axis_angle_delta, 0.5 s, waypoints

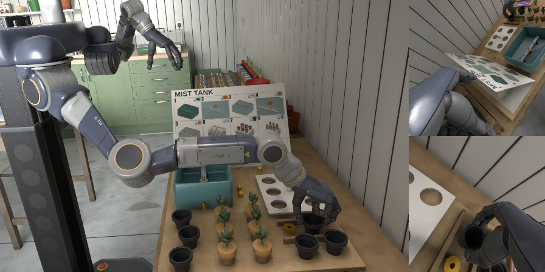R 709 -319 54, -1 0 -100, 100 2 0, 47, tips 15 16 124, 24 77 125, 7 77 125, -10 40 61, -21 40 55. L 300 226 362, 0 0 -100, -92 40 0, 96, tips 15 12 123, 21 -106 124, 4 -106 125, -13 -107 122, -28 -104 102. Base. Camera 477 -1002 560, -3 93 -37, 100 1 -6

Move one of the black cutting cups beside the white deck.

right position: -1.1 1.1 3.6; rotation: 0.03 -0.01 1.00 2.0; gripper: 3.2; thumb: 0.0 1.1 -0.2; index: 0.0 -0.6 -0.1; middle: 0.0 -0.5 -0.1; ring: 0.0 0.1 -0.4; little: 0.0 0.1 -0.3
left position: 0.0 0.0 0.0
base: 0.0 0.0 0.0
